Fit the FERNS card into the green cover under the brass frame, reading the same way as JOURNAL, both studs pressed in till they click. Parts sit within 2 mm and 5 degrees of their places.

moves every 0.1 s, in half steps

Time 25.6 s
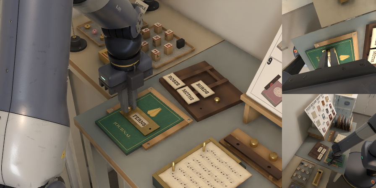C541 R488667431499600500581501558011e470543381

R502500499500498500508
R499500498500500500500
R499498498
R500492497
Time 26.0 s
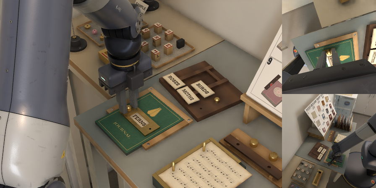C541 R488667431499600499581501559019e470544381

R502484499
R502482499
R500488500
R499494498
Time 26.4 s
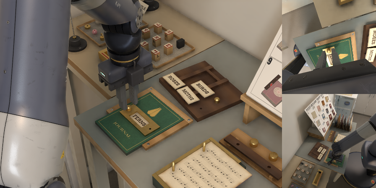C541 R488665431499600499581501559019e469542379

hold
R500498497
R500498497500500500481
hold
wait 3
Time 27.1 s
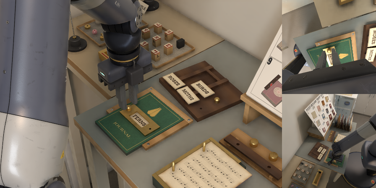C541 R487665431500600499581501559016e469542379

R502500499
hold
hold
hold
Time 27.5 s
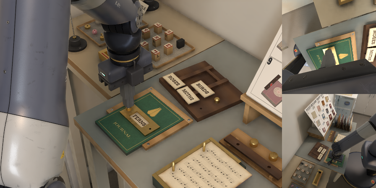C541 R488665431499600499581501559000e469542379

R500504497
R500508497
R499510498
R499512498
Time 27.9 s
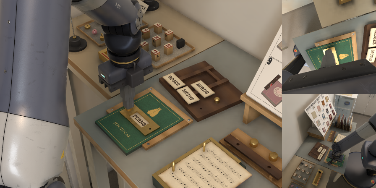C541 R488666431500600499581501559000e469543380

R499514498
R499516498
R500516497
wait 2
R499508498
R500498497
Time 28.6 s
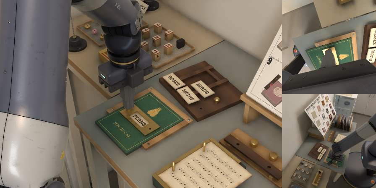C541 R488666431500600500581501559000e469543380

R500488497
R504478499
R521464501500502500500
R541456502500504500522
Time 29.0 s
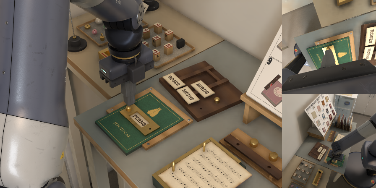C541 R489662431500600499581501558000e469541377

R568462503500506500500
R589476504500506500500
R602494504500508500500
R603504505500508500500
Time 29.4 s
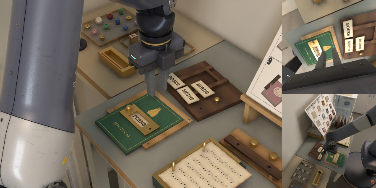C541 R507656433499600499584501554022e477543376

R602512507502508499500
R599514506500508497500
R589514504499506498500
R573514504500506500500
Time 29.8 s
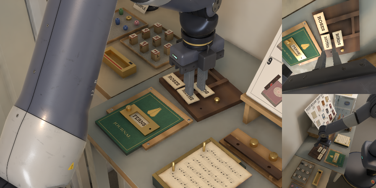C541 R528659434499600499587501550022e488550380

R557512502
R540510501502502499500
R526508500
R516506500
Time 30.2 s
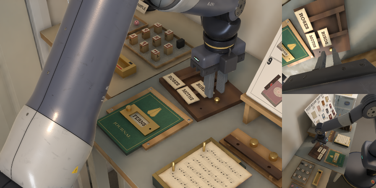C541 R538662435499600500588501548022e494554382

R510504500
R506504498
hold
hold
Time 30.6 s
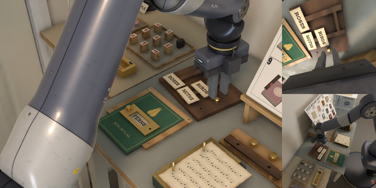C541 R539663435499600500588501548022e495555382

hold
R499502498
R499508498
R499512498
R500514497
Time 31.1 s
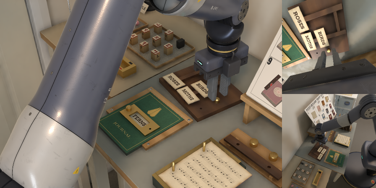C541 R539664435499600500588501548022e495556383

R500514497
R499512498
R499508498
R499504498
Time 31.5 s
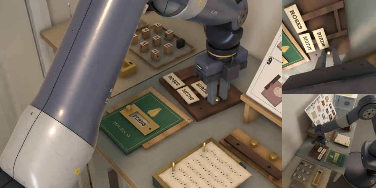C541 R539667435499600500588501548022e496557384

hold
hold
R500498497500500500478
hold
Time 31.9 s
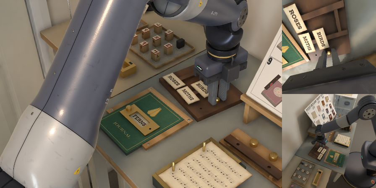C541 R539668435499600500588501548014e496557384

hold
hold
hold
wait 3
R499490498
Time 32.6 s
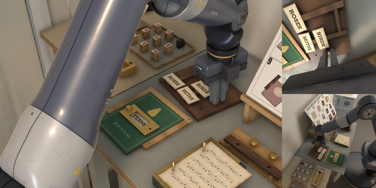C541 R539668435499600500588501548011e496557384

R499482498
R497474497
R493468495
R477458488500498500500
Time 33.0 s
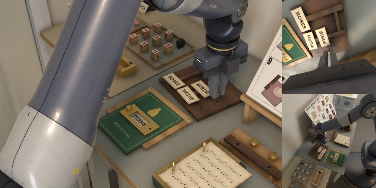C541 R538662434499600500588501548011e494555382

R458450478500496500500
R432460465500492500500
R413476455500490500500
R405498451498492501500
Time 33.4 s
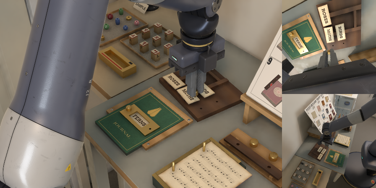C541 R522655427500600500585500553011e485544375

R405514451498492501500
R413524455498492501500
R427524462500492500500
R445522471500494500500
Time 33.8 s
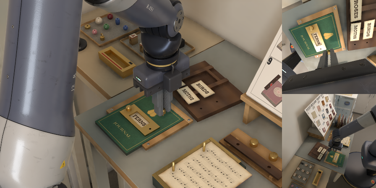C541 R505660418500600499582500558011e476539370

R460518476
R473516483501498502500
R482512491
R491508495
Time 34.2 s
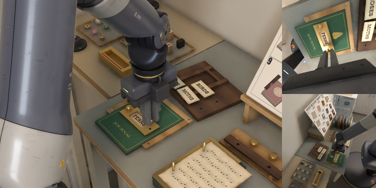C541 R500663415500600500581500559011e474538370

R496506495
hold
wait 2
R500500500
R499504498
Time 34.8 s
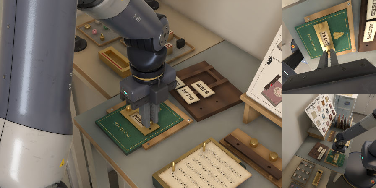C541 R499664415500600500581500559011e474538370

R499506498
R500506497
R500506497
R500506497
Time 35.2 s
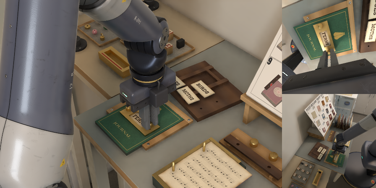C541 R499666415500600500581500559011e474539371

R499508498
R500510500
hold
R500502497
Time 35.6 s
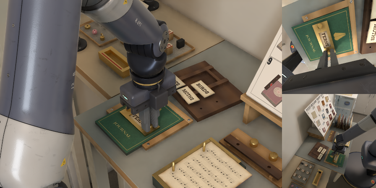C541 R499667415500600500581500559011e475540372

R500500497
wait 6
R500502500500500500510
R502502499500500500508
hold
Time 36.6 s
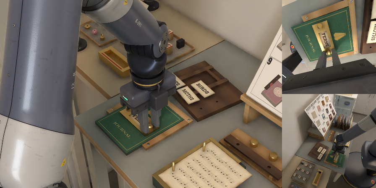C541 R499668415500600500581500559019e475540373

hold
R499494498
R499486498
R499484498
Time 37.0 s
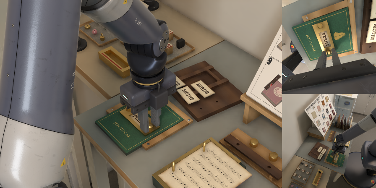C541 R499666415500600500581500559019e475540372

R502488499
R502494499
hold
R499498498500500500481
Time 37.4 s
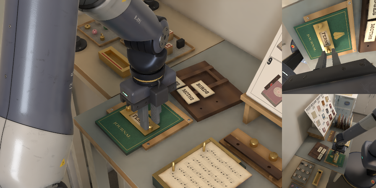C541 R499665415500600500581500559019e474539371

hold
hold
hold
R502500499
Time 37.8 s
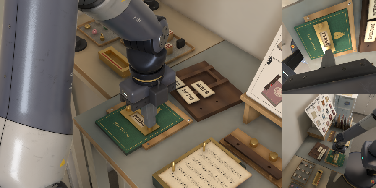C541 R499665415500600500581500559000e474539371

R502504499
R502508499
R499512498
R499514498
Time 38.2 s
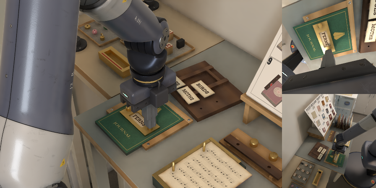C541 R499666415500600500581500559000e475539371

R499516498
R499518498
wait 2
R500510497
R500500497
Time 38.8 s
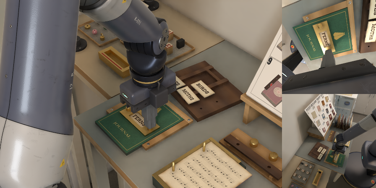C541 R499666415500600500581500559000e475539371

R499488498
R499472498500500500540
R502450499500500500540
R502432499500500500540
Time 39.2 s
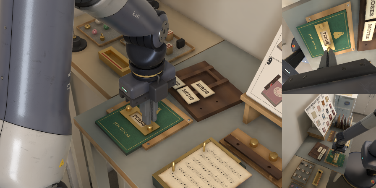C541 R499660415500600499581501559009e473537368

R500428497500500500540
R499438498500500500532
R500458500
R500474500
